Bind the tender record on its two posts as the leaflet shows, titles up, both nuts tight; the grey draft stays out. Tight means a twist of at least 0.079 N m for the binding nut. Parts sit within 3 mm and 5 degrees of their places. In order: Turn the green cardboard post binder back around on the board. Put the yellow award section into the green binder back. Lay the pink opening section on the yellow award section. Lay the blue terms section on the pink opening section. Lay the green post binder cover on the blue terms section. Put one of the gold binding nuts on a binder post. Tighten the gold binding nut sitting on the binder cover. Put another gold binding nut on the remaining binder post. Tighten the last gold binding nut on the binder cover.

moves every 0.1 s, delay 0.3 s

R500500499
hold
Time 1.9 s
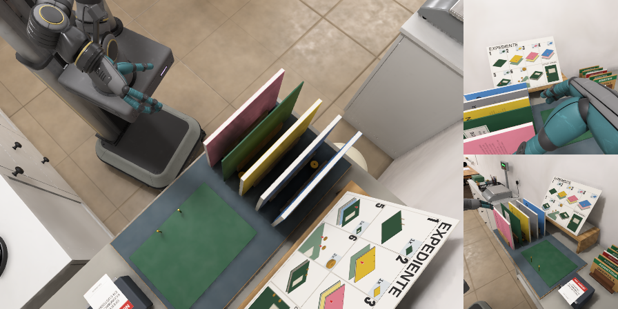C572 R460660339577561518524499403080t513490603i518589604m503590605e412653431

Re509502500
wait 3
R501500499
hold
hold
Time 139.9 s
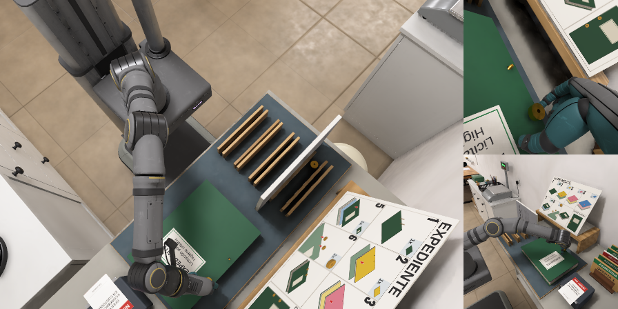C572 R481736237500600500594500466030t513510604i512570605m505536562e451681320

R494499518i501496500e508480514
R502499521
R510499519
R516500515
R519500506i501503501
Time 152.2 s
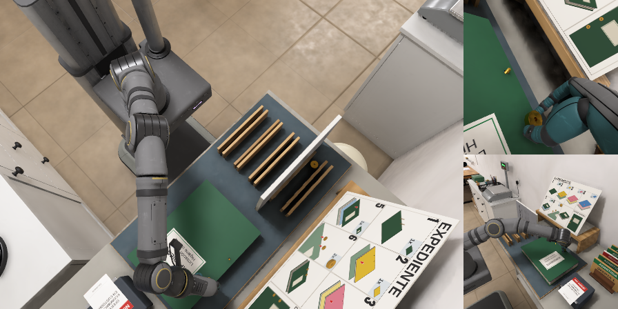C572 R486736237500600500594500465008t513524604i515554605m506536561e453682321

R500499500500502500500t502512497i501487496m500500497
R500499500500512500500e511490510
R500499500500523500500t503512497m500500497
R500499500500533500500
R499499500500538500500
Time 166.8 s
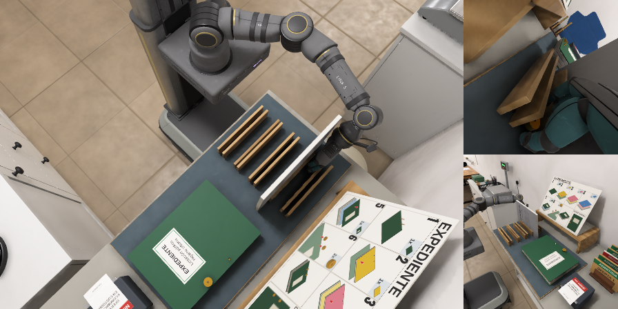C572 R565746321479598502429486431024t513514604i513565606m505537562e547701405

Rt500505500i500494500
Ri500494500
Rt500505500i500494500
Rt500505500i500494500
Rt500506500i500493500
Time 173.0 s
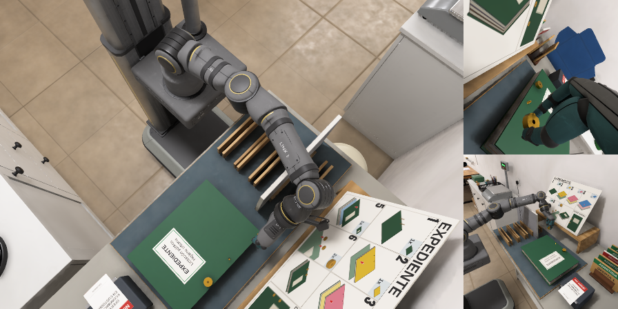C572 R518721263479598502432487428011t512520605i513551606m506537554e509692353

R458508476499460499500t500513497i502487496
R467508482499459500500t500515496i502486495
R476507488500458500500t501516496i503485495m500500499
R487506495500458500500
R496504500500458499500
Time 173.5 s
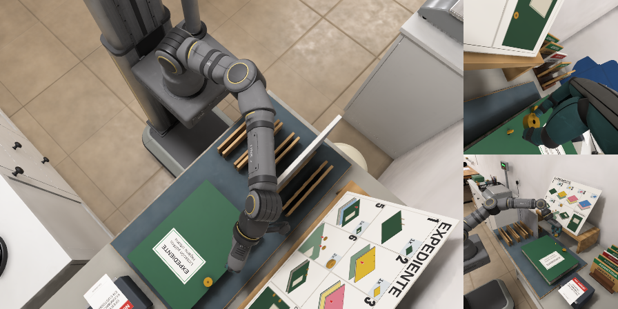C572 R501723250482598495466489407011t512521605i513551606m506538554e509685356

R501503503500458499500i501485494
R504502504500458500500e454469494
R505501504500458500500
R505500504500458500500
R505500504500458499500
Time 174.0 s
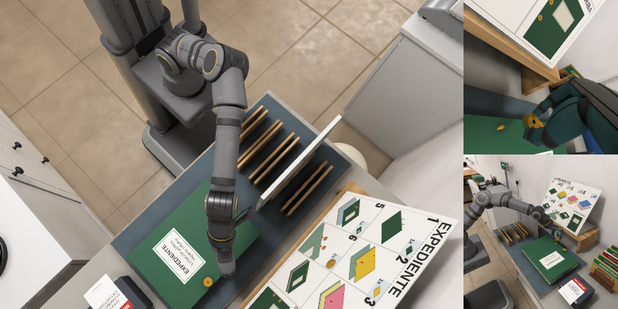C572 R497725248488598487519490402010t511521605i513550606m506538553e498669357

R505500504500458499500
R504502504500459499500
R504504503499461499500
R503508503500467499500
R502511502500474499500t503516496
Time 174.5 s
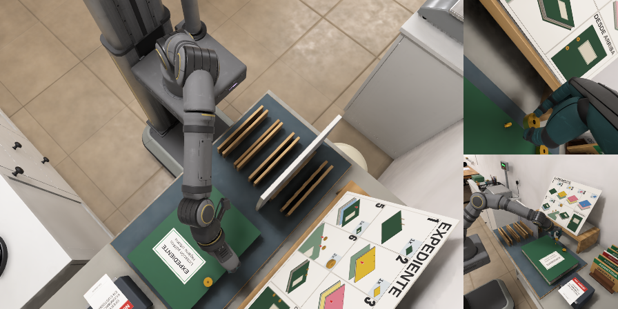C572 R499726250496598483570490429010t511521605i513550606m506538553e480664351

R501513502500483499500
R501512501500490499500t503512497i502490497
R500510500t501508498i501493498
R500507500m500500501
hold
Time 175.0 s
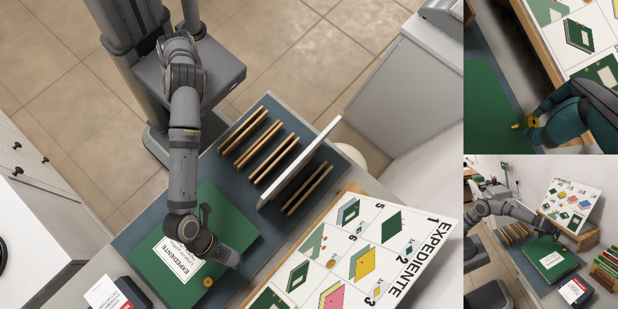C572 R500730251503598482589490456011t513520605i513550606m506538553e475669344

hold
hold
hold
R501501500499500501500
R502501501
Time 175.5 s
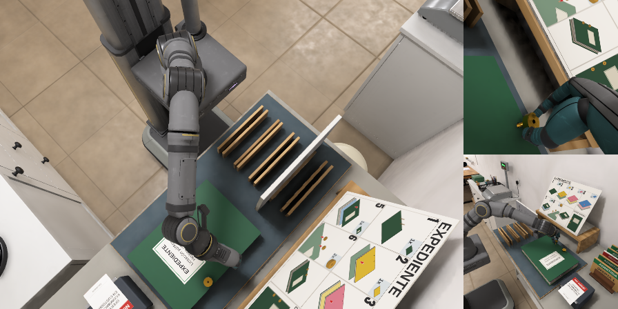C572 R500732251504598483590489457011t513520605i513551606m506538554e474670343

R502503501
R501503501499500501500
R500505500
R500505500
hold
hold
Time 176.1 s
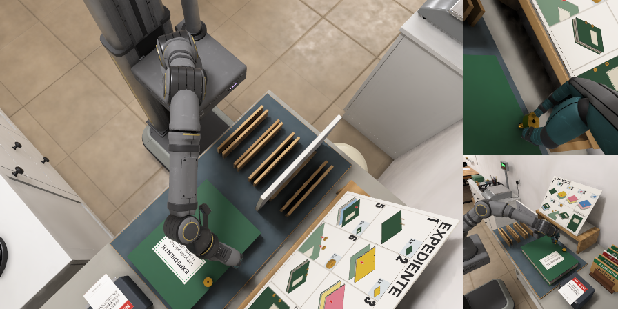C572 R500733251503598481590490457011t513520605i513551606m506538554e475669344

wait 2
R500501500
R500502500
R500504500
hold
R500503500t499508498m500499501
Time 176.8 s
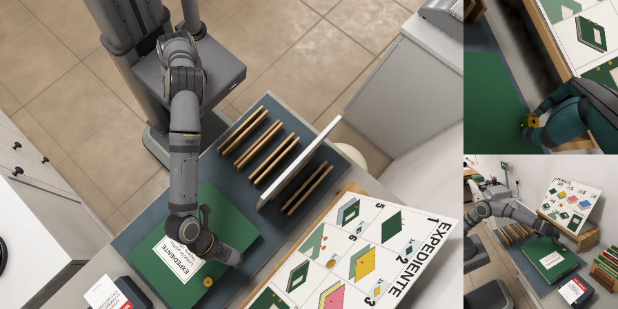C572 R500734251502598481590490457011t513520605i513551606m506538554e475669344

hold
hold
Rt500509498i502491497
Rt500510498i502490497m500501500
Rt500512497i502488496m500501499
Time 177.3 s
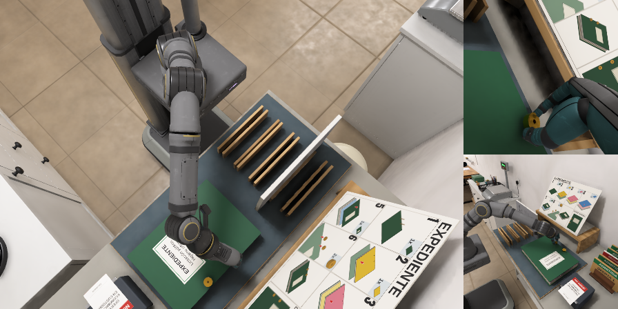C572 R500735251502598481590490457011t512520604i513551606m506537554e475670344

Rt500509498i501491497
R500500500500502500500t500503499i500497499m500499500
R500500500500503500500t500499500i500501500
Rt500499500i500501500
R500500500501502500500t500498500i500502500
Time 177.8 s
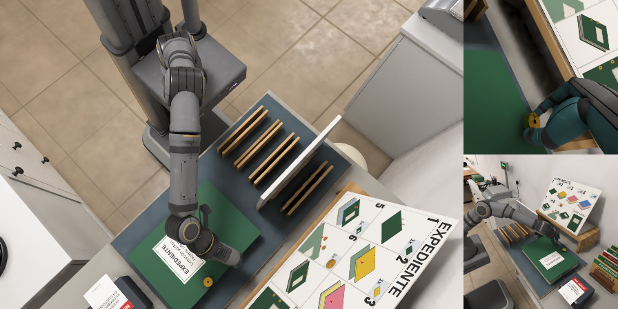C572 R500735251502598481590490457011t511521604i513551606m506538554e475670344

R498500500503501500500t501497500i500502500
R497501500507500500500t501494500i500507500m500500502
R495501500510499501500t501490500i500513499m500499503
R495501500511498501500t501490500i500514499m500500505
R495502501512498501500t501495500i500509500m499500505
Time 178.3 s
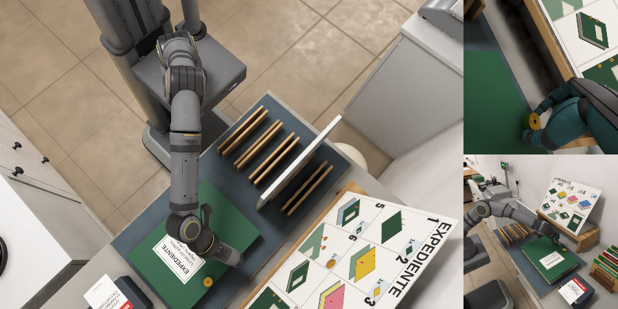C572 R500735251502598482589490455015t512517604i513554606m506537554e475670343

R495502501512498501500t501500500m499501505
R496501501509499501500t500502500
hold
hold
hold
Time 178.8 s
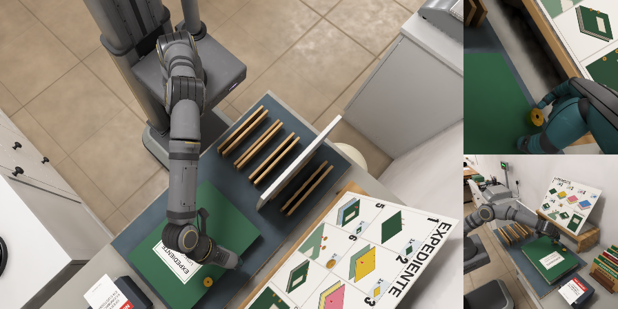C572 R499736252501600495590497456031t513508604i513569606m505536561e474675340

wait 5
R501500500
hold
hold
R491500498
R482499497
R476499497
R477499500
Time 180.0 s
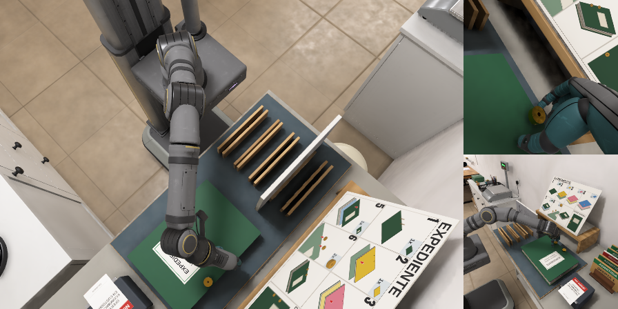C572 R498736252500600500590500456030t513510604i513569606m505537562e474678338

R481500507
R487500514i500496499
R495500519e506480513
R504499521i501496500
R513499519
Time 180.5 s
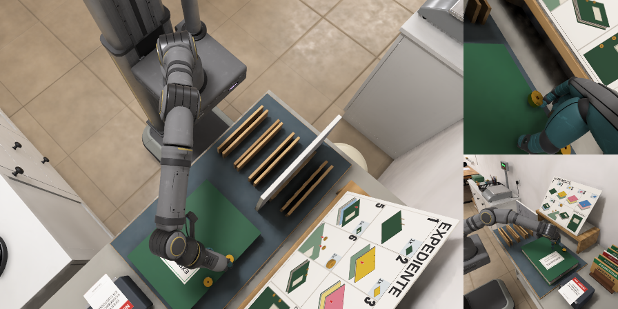C572 R490736252500600500590500456031t513510604i512572605m505537562e471676338

R519500513i502501501
R520500504
R518501495i501505500
R513500487i500506500
R506500482
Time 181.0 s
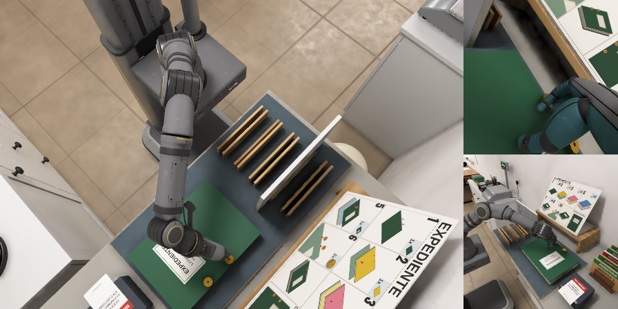C572 R492736258500600500590500456027t513510604i513564605m505537562e474670343

R497500480i499506500
R489500480i499505500
R483500487i498500500
R481500495i498497500
R484500505i498495500
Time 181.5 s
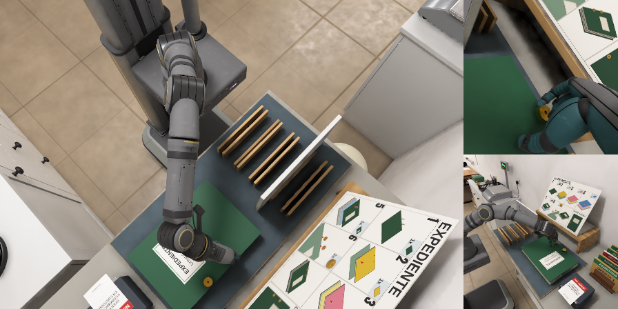C572 R496736255500600500590500456031t513510604i515571605m505537562e474675340

R488499513i499493500
R496499518i500493500
R504499521i501493500
R513500519i502496500
R518500513
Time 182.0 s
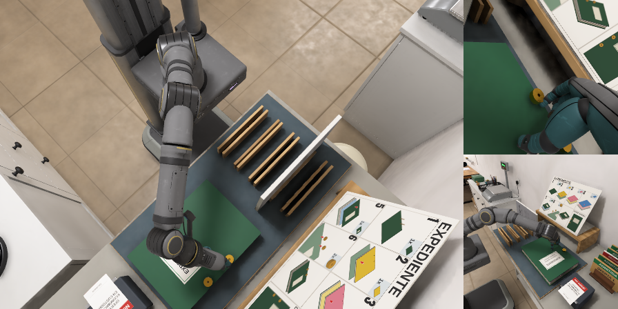C572 R490736252500600500590500456032t513510604i511573605m505537562e471677338

R520500504
R518500495i501504501
R513500487i501505501
R507500482i500507501
R498500480i499507500
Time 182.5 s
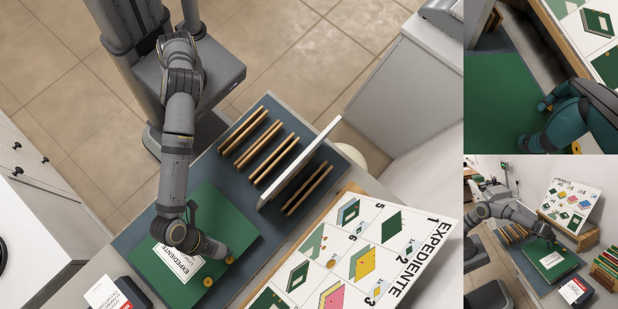C572 R492736258500600500590500456027t513510604i513563605m505537562e473670343

R489501480
R483501486i497501499
R481500495i498497500
R483500505i498495500
R488499513i499494500
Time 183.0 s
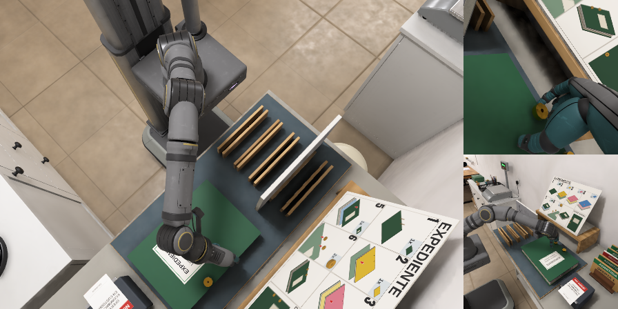C572 R495736252500600500590500456032t513510604i514574605m505537562e472678338

R496500518i500494500
R504499521i502494500
R513500518i502496500
R519500513
R520500504i501502501
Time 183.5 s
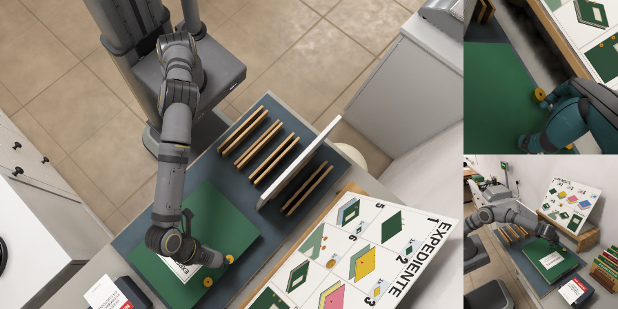C572 R489736254500600500589500455030t513510604i511570605m505537562e471675339

R518500495i501504501
R512500487i501505501
R505500482i500505500
R496500480i499505500
R488500481i499504500
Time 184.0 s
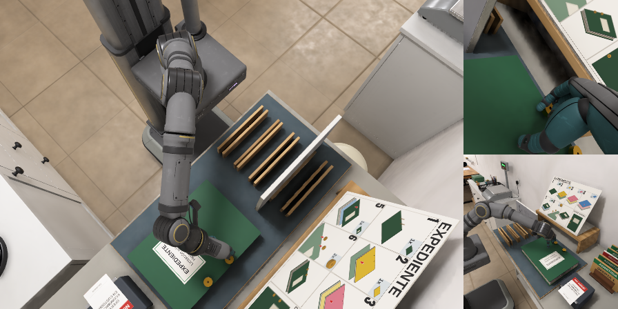C572 R494736258500600500590500456027t513510604i513564605m505537562e473671343

R483500487i498500500
R481500495
R483500505i498495499
R487500513i499494499e502485509
R495500519i500493500
